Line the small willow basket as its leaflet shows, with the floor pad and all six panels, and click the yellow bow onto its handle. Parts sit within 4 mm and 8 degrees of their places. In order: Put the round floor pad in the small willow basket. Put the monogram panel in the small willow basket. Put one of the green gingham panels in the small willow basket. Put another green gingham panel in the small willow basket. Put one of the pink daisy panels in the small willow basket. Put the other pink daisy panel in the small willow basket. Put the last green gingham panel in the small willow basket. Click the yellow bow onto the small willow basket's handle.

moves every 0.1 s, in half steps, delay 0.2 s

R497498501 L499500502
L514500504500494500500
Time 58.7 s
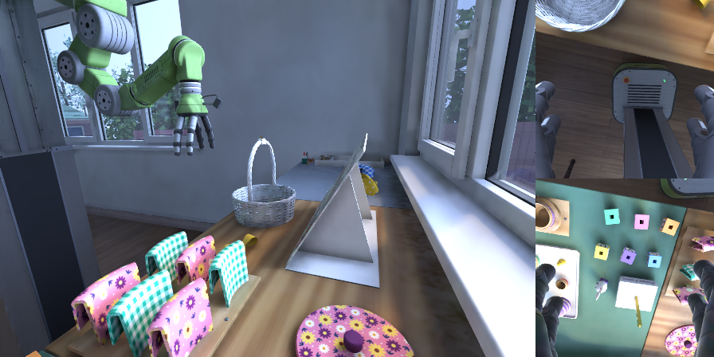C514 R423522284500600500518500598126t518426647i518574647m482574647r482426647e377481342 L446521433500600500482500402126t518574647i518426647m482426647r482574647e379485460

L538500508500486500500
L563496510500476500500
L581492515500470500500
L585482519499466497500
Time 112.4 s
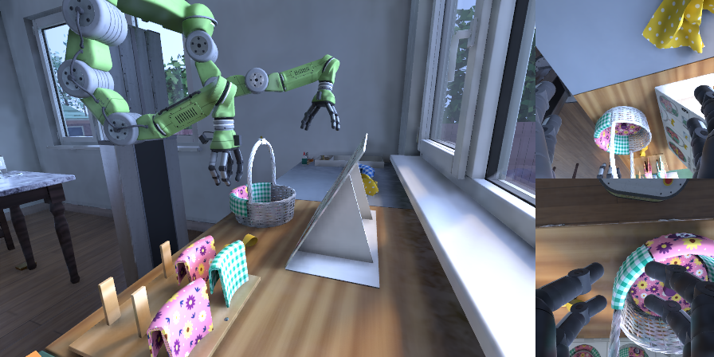C514 R466547431500600499545501589038t518473647i518527646m482527646r482473646e392507440 L554513519483597480575500434126t518574647i518426647m482426647r482574647e489465528

R481502422501540498500
R483502423501538498500
R485502424500538500500
R487504423500540500500
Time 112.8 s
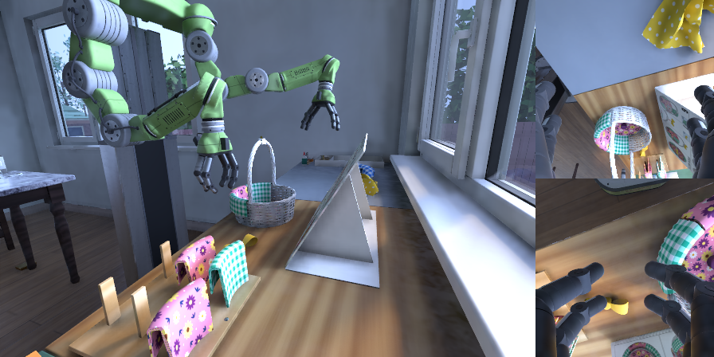C514 R462547415501600501568499573038t518473647i518527646m482527646r482473646e392507439 L554513519483597480575500434126t518574647i518426647m482426647r482574647e489465528

R490504422499540497500
R492504423499540497500
R492504423499538497500
R493504425501538498500
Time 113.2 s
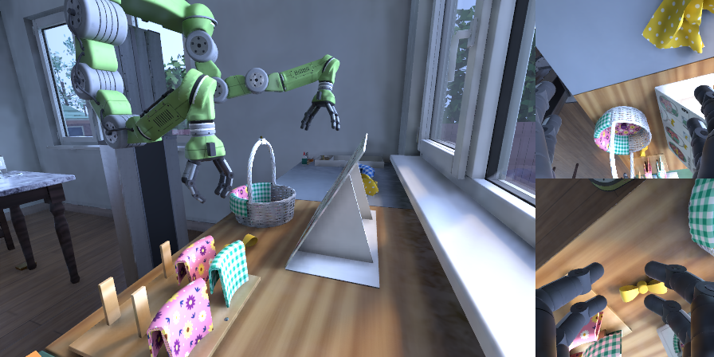C514 R461548398502600501587498549038t518473647i518527646m482527646r482473646e395508435 L554513519483597480575500434126t518574647i518426647m482426647r482574647e489465528

R494504423501538498500
R496504422499540497500
R497506425499540497500
R497504425499538497500
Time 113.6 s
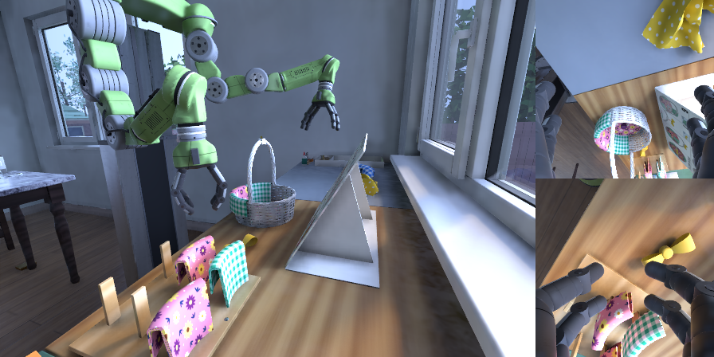C514 R460550382504600502597496522038t518473647i518527646m482527646r482473646e400508428 L554513519483597480575500434126t518574647i518426647m482426647r482574647e489465528

R497504425499538497500
R497504425497538497500
R498504429497536497500
R498504443498530499500
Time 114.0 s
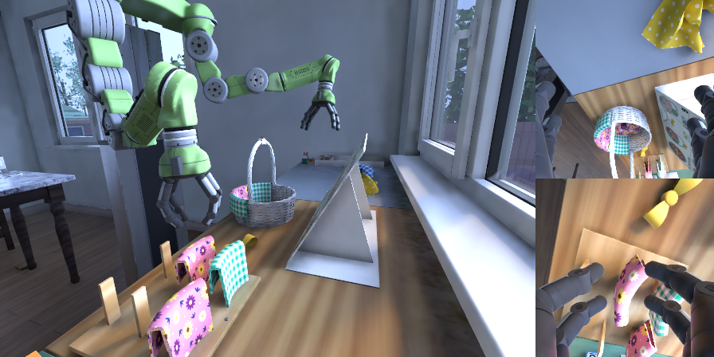C514 R460551366506600500600494494038t518473647i518527646m482527646r482473646e405507420 L554513519483597480575500434126t518574647i518426647m482426647r482574647e489465528

R498502458498522499500
R497500477498512499500
hold
hold
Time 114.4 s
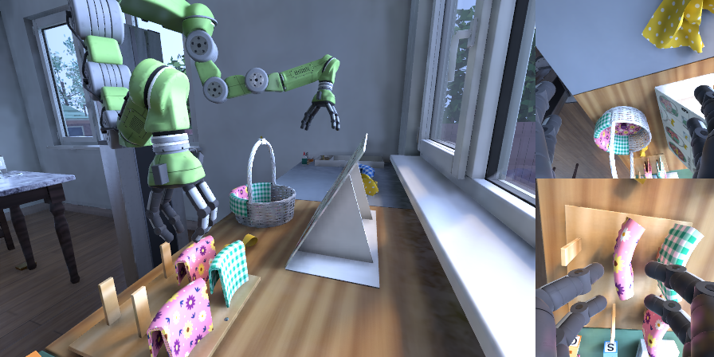C514 R460552356506600499597494477038t518473647i518527646m482527646r482473646e407506414 L554513518483597480575500434126t518574647i518426647m482426647r482574647e489465528

hold
R499526502t500503500i500498500m500498500r500502500
R499550502t500505500i500495500m500496500r500504500
R497554501499500497500t500505500r500504500
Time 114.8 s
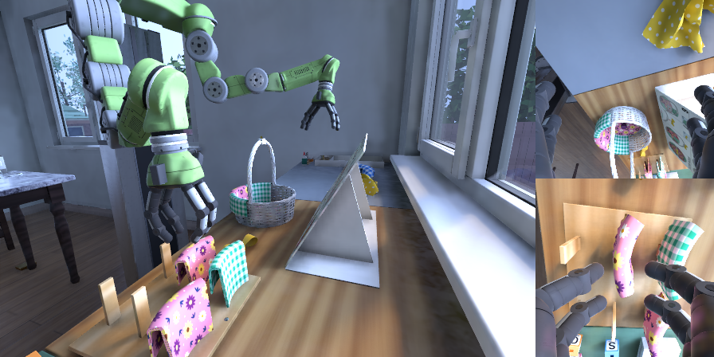C514 R460554356506600498597494477037t518474647i518527646m482527646r482473646e407506415 L554513519483597480575500434126t518574647i518426647m482426647r482574647e489465528

R498542499t500505500i500495500m500496500r500504500
R497522501t500505500i500495500m500497500r500504500
R497506501t500505500i500495500m500497500r500504500
Rt500505500i500495500m500497501r500504500
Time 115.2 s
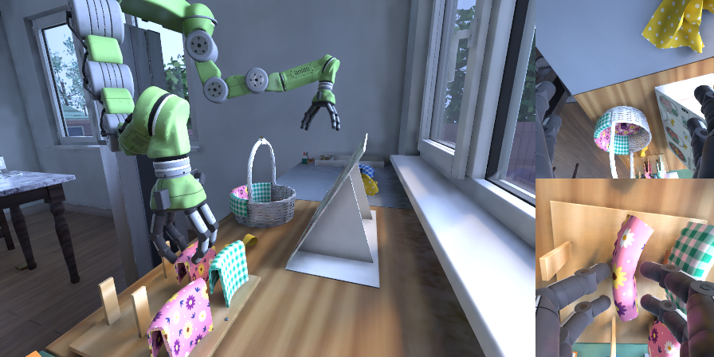C514 R460563356507600498597493477024t518481647i518521646m482522646r482478646e406508416 L554513518483597480575500434126t518574647i518426647m482426647r482574647e489465528

Rt501500500i500499500m500497501r500504500
Rt500499500i500501500m500496501r500504501
Rm500495500r500504501
Rt500501500i500499500m500499500r500501500
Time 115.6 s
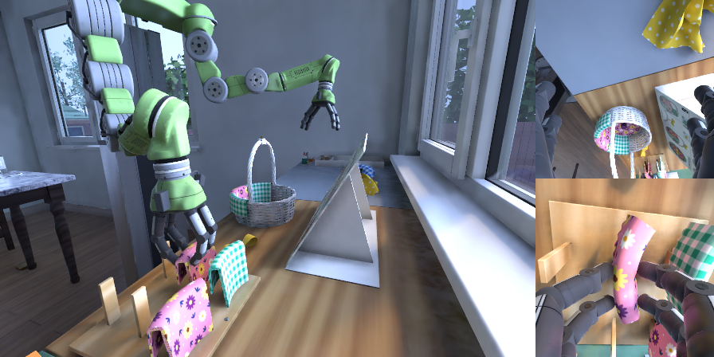C514 R460563356507600498597493477021t519482647i518519647m482519647r482483647e406508416 L554513519483597480575500434126t518574647i518426647m482426647r482574647e489465528

Rt500513495i500481493m500482492r500518492
Rt500525488i500465482m500466481r500534481
Rt500532481i500456471m500456470r500543470
R498494499m500457472
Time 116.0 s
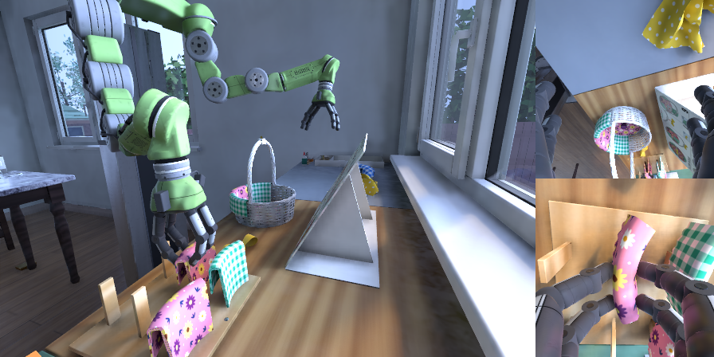C514 R460563356507600498597493477016t519484646i518517646m482517646r482485646e406508416 L554513519483597480575500434126t518574647i518426647m482426647r482574647e489465528

R498470499i500458472
R498444499r500541472
R499428502t499530483
R499426502
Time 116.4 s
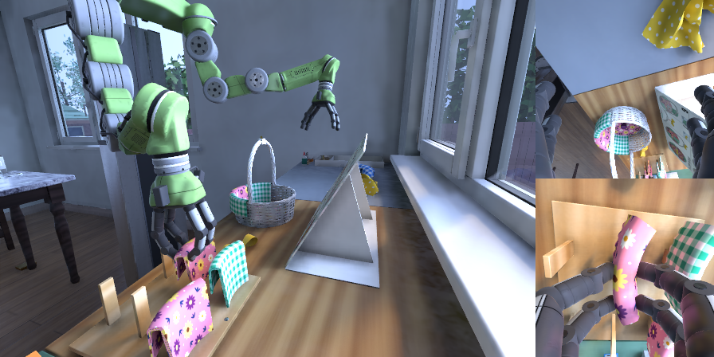C514 R460557356507600498597492477015t519485645i518516646m482516646r482485645e406507416 L554513518483597480575500434126t518574647i518426647m482426647r482574647e489465528

R503434503502496501500
R508442508502490501500
R516458518502480501500
R528470527500470500500
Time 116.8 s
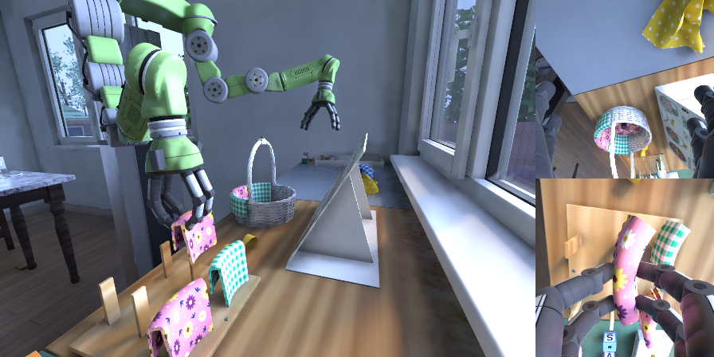C514 R461543357507600498598492480015t519485645i518516646m482516646r482486645e408504414 L554513519483597480575500434126t518574647i518426647m482426647r482574647e489465528

R534480532500464500500
R536482533500462500500
R535484535502462501500
R535486535502462501500
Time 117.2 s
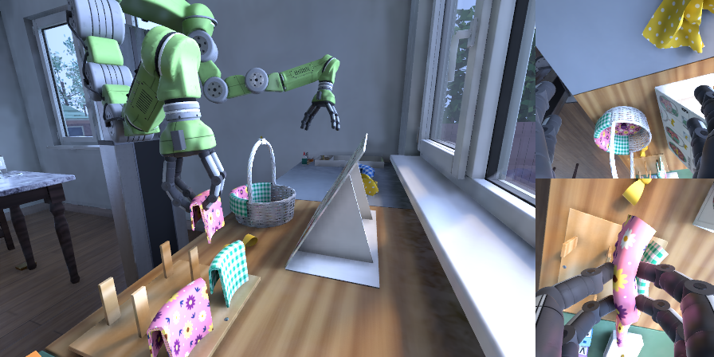C514 R468538363507600500600493505015t519485645i518516646m482516646r482486645e411501414 L554513519483597480575500434126t518574647i518426647m482426647r482574647e489465528

R535490535500462500500
R536492537501464498500
R535492539501464498500
R536492537501462498500
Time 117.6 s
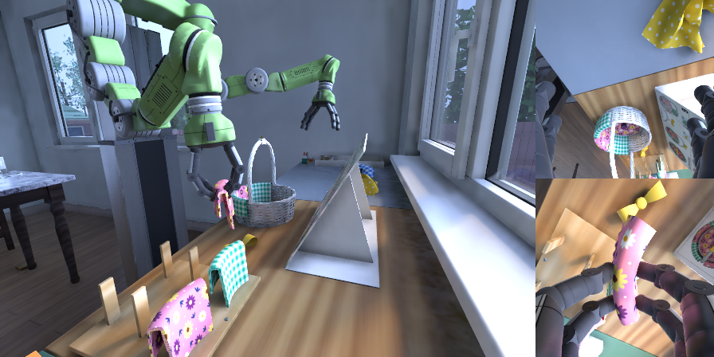C514 R476536371507600502594493532015t519485645i518516646m482516646r482486645e415499416 L554513519483597480575500434126t518574647i518426647m482426647r482574647e489465528

R535496539500462500500
R535498539500462500500
R535498539501462498500e520486509
R533498540501462498500
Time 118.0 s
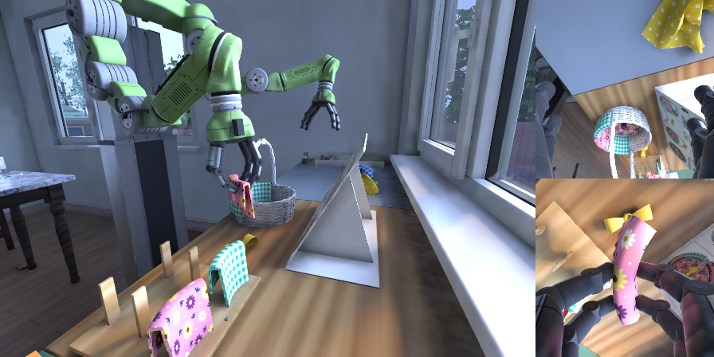C514 R484535379506600504582493557015t519485645i518516646m482516646r482486645e420497418 L554513519483597480575500434126t518574647i518426647m482426647r482574647e489465528

R530500541501462498500
R530502541501462498500
R530500541500464500500
R528502542500464500500
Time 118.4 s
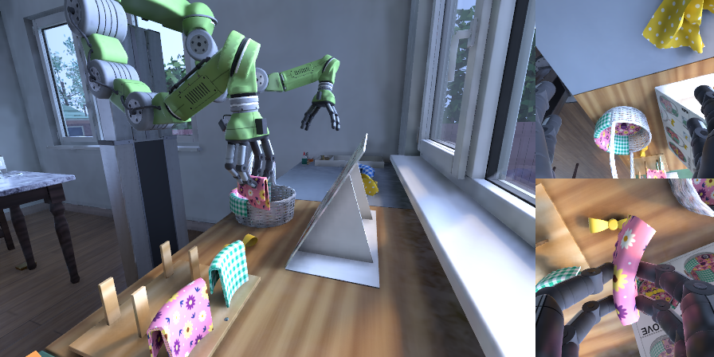C514 R492536388505600506562492578015t519485645i518516646m482516646r482486645e423495420 L554513519483597480575500434126t518574647i518426647m482426647r482574647e488465528

R525502543501462498500
R523504543501462498500
R520504544501462498500
R519504543501462498500
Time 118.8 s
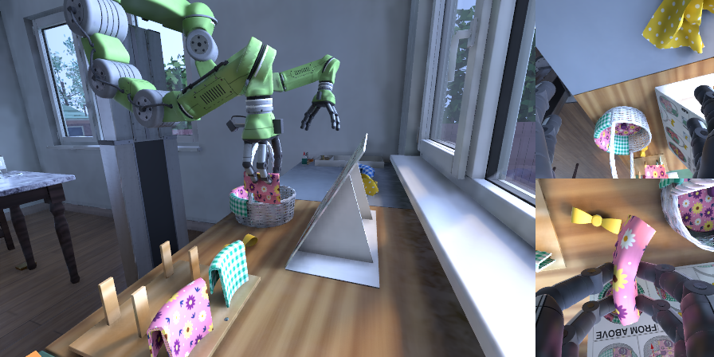C514 R498537397503600507538492592015t519485645i518516646m482516646r482486645e427493423 L554513519483597480575500434126t518574647i518426647m482426647r482574647e488465528

R516504544500462500500
R513504545500464500500
R512504544501462498500i500457471m500458473r500541473
R509504545501462498500
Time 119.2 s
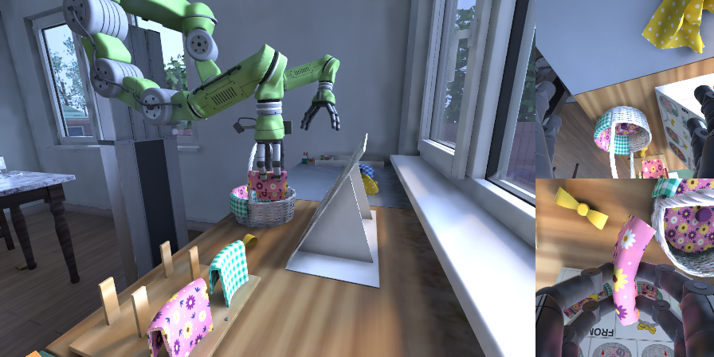C514 R502538407501600508511492599015t519485645i518516646m482516646r482486645e430492426 L554513519483597480575500434126t518574647i518426647m482426647r482574647e488465528

R507506544501464498500
R504506545501464498500
R500504546500464500500
R497504542500466500500
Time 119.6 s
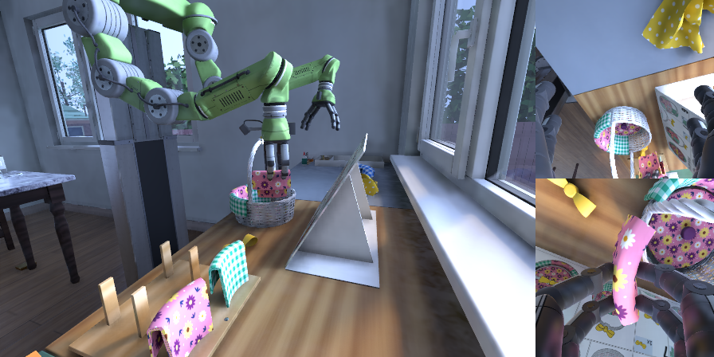C514 R504539417499600508483492598015t519485645i518516646m482516646r482486645e431492430 L554513519483597480575500434126t518574647i518426647m482426647r482574647e488465528

R496504535500472500500
R495502526500480500500
R494500513501490498500
hold
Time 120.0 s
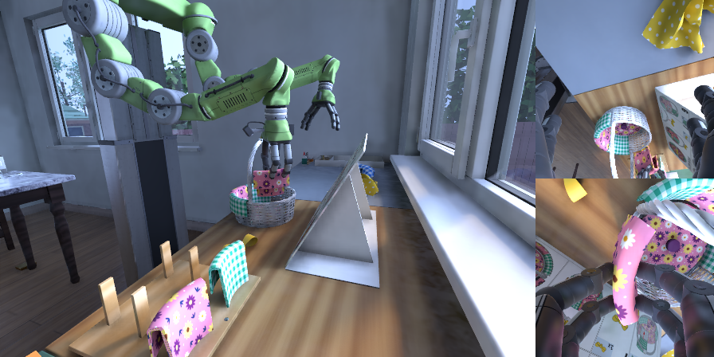C514 R504540425498600507463493593015t519485645i518516646m482516646r482486645e431492433 L554513519483597480575500434126t518574647i518426647m482426647r482574647e488465528

hold
R498498499500500500500
R497502501
R496520500499504502500
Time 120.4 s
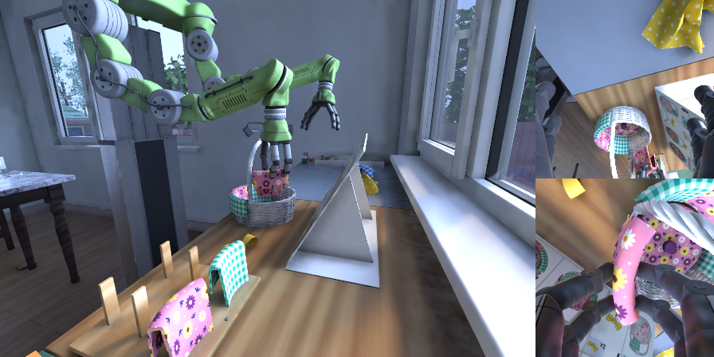C514 R504541425498600507462492592015t519485645i518516646m482516646r482486645e430493433 L554513519483597480575500434126t518574647i518426647m482426647r482574647e488465528

R493540497499506502500
R493554497500506500500
R494560498
R496564500
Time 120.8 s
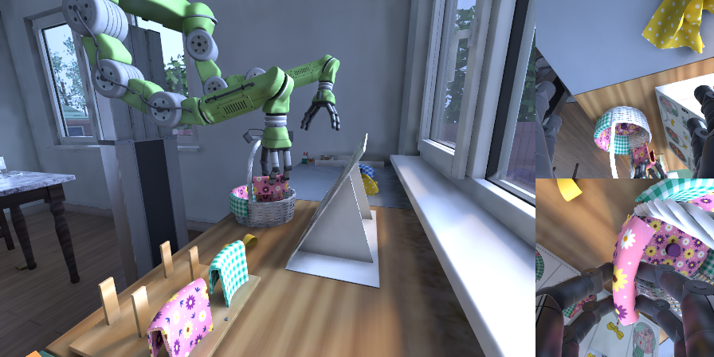C514 R503548425497600507465492593015t519485645i518516646m482516646r482486645e429495433 L554513519483597480575500434126t518574647i518426647m482426647r482574647e488465528

R496560500
R496550500
R496534498
R498516499
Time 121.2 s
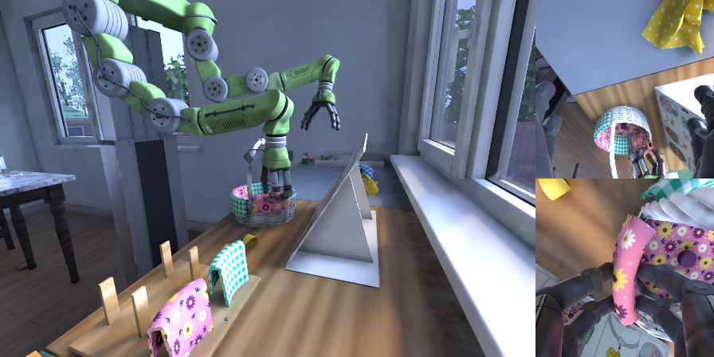C514 R503561425497600507465492593015t519485645i518516646m482516646r482486645e429499434 L554513519483597480575500434126t518574647i518426647m482426647r482574647e488465528

hold
R496500500
hold
Rt500523488i500465480m500466482r500532482
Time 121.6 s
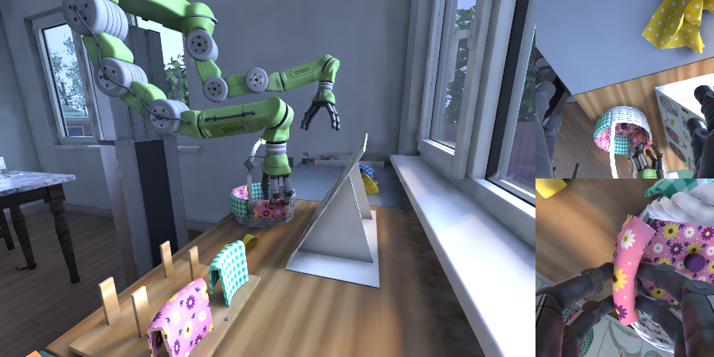C514 R503563425498600507465493593015t519485645i518516646m482516646r482486645e428499434 L554513519483597480575500434126t518574647i518426647m482426647r482574647e488465528

Rt500508497i500487495m500487496r500512496
R496502498t500499500i500500501m500500501r500500501
Rt500499500i500501500m500501500r500499500
R496502498t500499500i500501500m500501500r500499500
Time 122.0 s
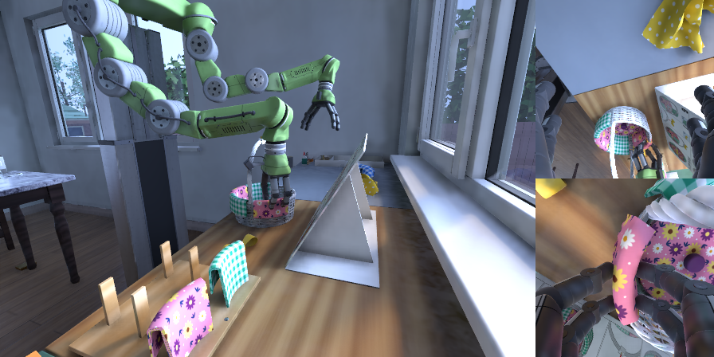C514 R503563425498600507465493593017t519484646i518518646m482518647r482484646e428499434 L554513519483597480575500434126t518574647i518426647m482426647r482574647e488465528

R498500499t500498499i500501499m500501499r500499499
R498494499t500494500i500505500m500505500r500494500
R498476499t500490501i500509500m500509500r500489500
R496458498t500493501i500507500m500507500r500491500
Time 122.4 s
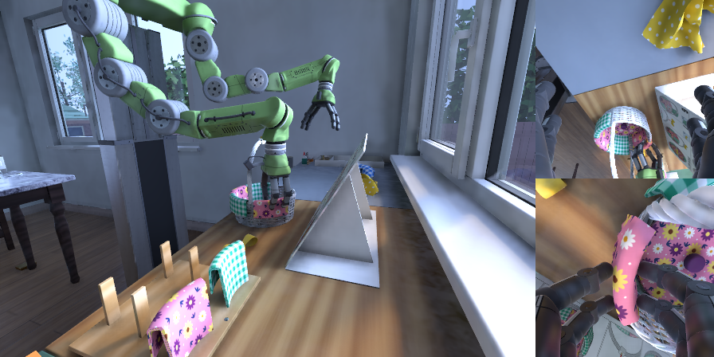C514 R503563425497600507465492593024t519480645i518520646m482520646r482481646e428499434 L554514519483597480575500434126t518574647i518426647m482426647r482574647e489465528

R499452491498500499500i500504500r500495500
R502456479498498499500m500501500
R507466453500492500500
R510476426497488501500
